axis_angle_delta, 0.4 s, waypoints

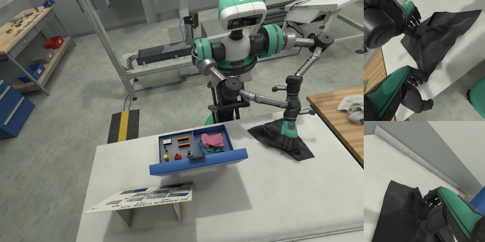R 566 160 883, 23 -9 -97, 91 -33 25, 44, tips 15 16 124, 21 76 125, 4 76 125, -13 77 122, -28 78 109. L 342 260 885, -27 11 -96, -96 5 28, 50, tips 15 -14 124, 21 -80 126, 4 -79 126, -13 -80 122, -27 -82 109. Base. Camera 974 -364 1781, -62 -4 -78, 12 98 -14

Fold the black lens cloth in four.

right position: 1.5 -1.0 -0.1; rotation: -0.19 -0.57 0.80 3.2; gripper: 4.3; thumb: 0.0 0.2 0.0; index: 0.0 0.0 0.0; middle: 0.0 0.0 0.0; ring: 0.0 0.0 0.0; little: 0.0 0.0 0.0
left position: 0.0 0.0 -0.1; rotation: 0.16 0.99 -0.04 0.2; gripper: 5.0; thumb: 0.0 0.0 0.0; index: 0.0 0.2 0.0; middle: 0.0 0.1 0.0; ring: 0.0 0.0 0.0; little: 0.0 -0.1 0.0
base: 0.0 0.0 0.0
